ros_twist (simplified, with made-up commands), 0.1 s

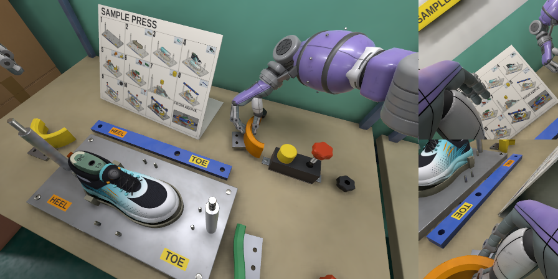R 508 -103 60, -56 -2 -83, 14 98 -12, 13, tips 15 23 127, 21 51 123, 4 51 121, -12 50 118. L 371 310 316, 28 -20 -94, -77 54 -34, 79, tips 15 0 124, 21 -93 125, 4 -94 126, -13 -94 122. Base. Head 0 54. Camera 163 0 493, 58 0 -81, 0 -100 0

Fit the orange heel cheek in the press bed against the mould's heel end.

right_twist: {linear: {x: 0.001, y: 0.001, z: 0.091}, angular: {x: 0.00, y: 0.00, z: 0.00}}
right_gripper: {position: 0.000}
right_thumb: {thumb_x: 0.000, thumb_y: 0.000, thumb_z: 0.000}
right_index: {index_x: 0.000, index_y: 0.000, index_z: 0.000}
right_middle: {middle_x: 0.000, middle_y: 0.000, middle_z: 0.000}
right_ring: {ring_x: 0.000, ring_y: 0.000, ring_z: 0.000}
left_twist: {linear: {x: 0.000, y: 0.000, z: 0.000}, angular: {x: 0.00, y: 0.00, z: 0.00}}
left_gripper: {position: 0.078}
left_thumb: {thumb_x: 0.000, thumb_y: 0.000, thumb_z: 0.000}
left_index: {index_x: 0.000, index_y: 0.000, index_z: 0.000}
left_middle: {middle_x: 0.000, middle_y: 0.000, middle_z: 0.000}
left_ring: {ring_x: 0.000, ring_y: 0.000, ring_z: 0.000}
cmd_vel: {linear: {x: 0.000, y: 0.000}, angular: {z: 0.00}}
head: {pan: 0.00, tilt: 0.00}
